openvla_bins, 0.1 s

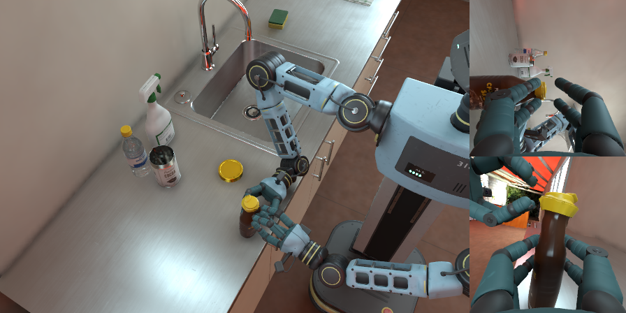R 48 162 1166, -62 61 -49, -77 -61 21, 24, tips 19 -16 129, 19 24 132, -19 22 131, -19 -22 131. L 68 157 1071, -78 -54 30, 4 -53 -85, 20, tips 19 18 131, 19 -18 131, -19 -18 131, -19 18 131. Camera 1138, -4 -58 -81

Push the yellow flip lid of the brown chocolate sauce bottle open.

128 128 128 128 128 128 20 128 128 128 128 128 128 128 128 128 128 128 128 127 128 129 130 123 126 46 128 128 128 128 128 128 128 128 128 128 128 128
